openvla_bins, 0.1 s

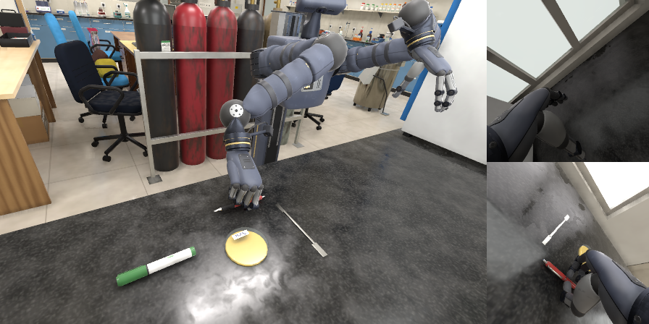R -7 109 596, -27 87 41, 51 49 -70, 0, tips 18 35 106, 19 55 108, 6 44 66, -10 42 59, -21 40 53. L 476 -170 667, -9 85 53, -52 -49 70, 96, tips 15 12 123, 21 -106 124, 4 -106 125, -13 -107 122, -28 -104 102. Camera 409, 9 -85 -53

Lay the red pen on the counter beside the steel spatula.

128 123 126 128 128 128 0 128 128 128 128 128 128 128 128 128 128 128 128 128 128 128 128 128 128 128 128 128 255 128 128 128 128 128 128 128 128 128 128 128 128 128 128 128
